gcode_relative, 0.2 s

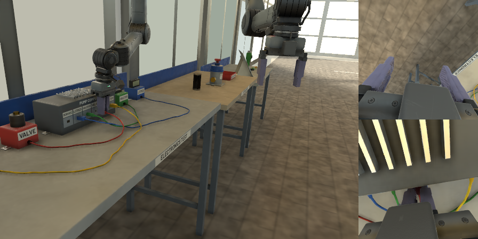R 315 -349 52, -4 -8 -100, -91 41 0, 12. L 608 231 257, 0 0 -100, 0 -100 0, 94. Base. Camera 1411 -63 404, -95 2 -32, 0 100 5

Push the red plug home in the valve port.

T1 G91 G1 X-3.0 Y-7.3 Z0.9 A0.0 B0.0 C0.0 S0.0
